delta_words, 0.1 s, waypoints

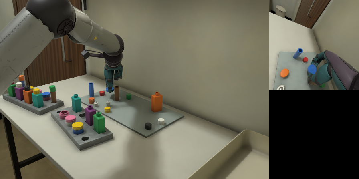R -101 374 966, 0 100 2, -10 -2 99, 28, tips 15 24 124, 24 67 125, 7 67 125, -10 41 57, -21 40 52. Base. Camera 430, 0 37 93, 100 -1 0

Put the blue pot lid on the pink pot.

R left 32 up 60 near 47 tipaway 3 ccw 2 tipleft 1 close 14t501517496i499492498m500491497r500502499l500501498 B500500500
